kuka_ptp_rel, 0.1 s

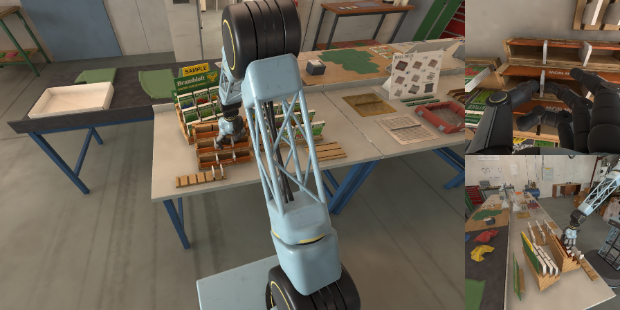R joints -5 36 -8 104 -3 27 -83, 774 -39 133, 21 -11 -97, 11 99 -9, 11, tips 0 -19 175, 30 60 178, 0 15 174, -30 -25 119. Torso joints 507. Base. Camera 17 181 859, 66 -19 -73, -28 -96 0

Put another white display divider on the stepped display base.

GRIP(14.0)
SET_middle({middle_x 0.0, middle_y 1.1, middle_z 0.7})
